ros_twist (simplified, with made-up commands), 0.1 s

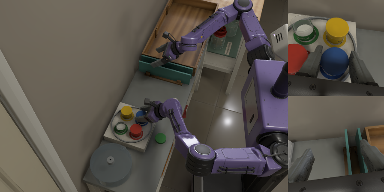R 544 -332 188, 72 -13 -68, -18 -98 0, 94. L 595 -41 98, 70 -24 -67, -32 -95 0, 54. Camera 490 764 1395, 6 -57 -82, -100 -10 -1

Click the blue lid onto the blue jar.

right_twist: {linear: {x: 0.000, y: 0.000, z: 0.000}, angular: {x: 0.00, y: 0.00, z: 0.00}}
right_gripper: {position: 0.094}
left_twist: {linear: {x: -0.001, y: 0.000, z: -0.031}, angular: {x: 0.00, y: 0.00, z: 0.00}}
left_gripper: {position: 0.044}
